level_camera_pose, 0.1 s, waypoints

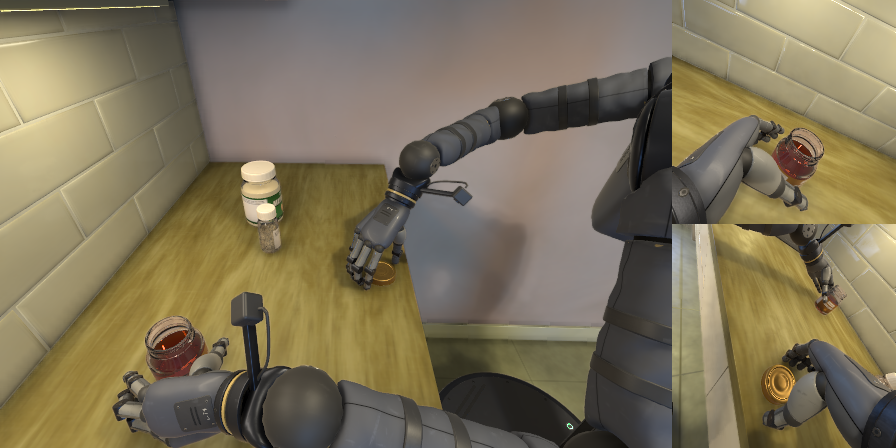R 92 435 468, 0 100 0, -71 0 -71, 81, tips 15 -1 124, 21 95 126, 4 95 125, -13 95 122, -27 94 108. L -205 396 244, -42 52 74, 87 0 49, 96, tips 15 10 124, 21 -104 125, 4 -104 125, -13 -105 122, -28 -103 103. Camera 450, 0 57 82, 100 -1 0
R523609367500600500429500429081t500500500i500500500m500500500r500500500l500500500 L449599311458552574587500549096t500500500i500500500m500500500r500500500l500500500

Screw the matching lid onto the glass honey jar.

R523609367500600500428500430056t500513500i500489500m500488500r500488500l500488502 L447601314458552574587500549072t500486500i500515500m500512500r500511500l500509504
